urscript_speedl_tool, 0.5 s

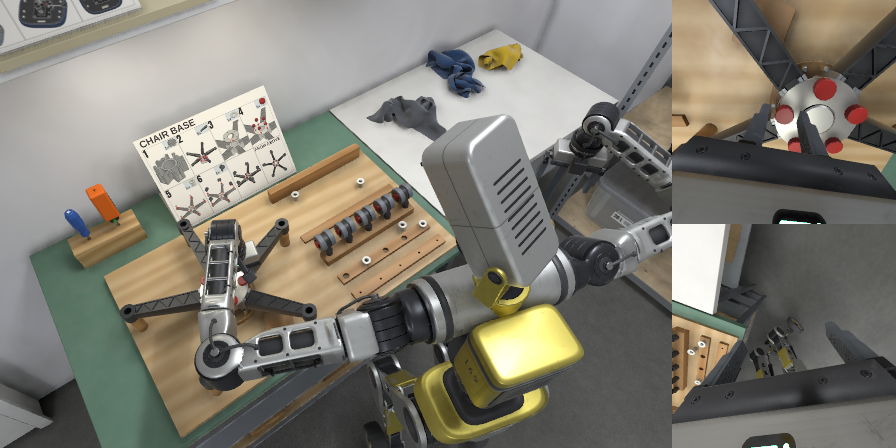R 576 866 747, 0 100 0, 96 0 -29, 110. L -249 1009 547, 0 100 0, -92 0 -39, 39. Base. Camera 1124, 0 81 58, 100 1 0

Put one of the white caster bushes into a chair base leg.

speedl(in_tool([0.000, 0.000, 0.000, 0.00, 0.00, 0.00]), a=5) # right
rq_move(0) # right
speedl(in_tool([-0.086, -0.075, -0.065, -0.02, -0.11, -0.08]), a=5) # left
rq_move(165) # left
set_base([0.000, 0.000, 0.000])
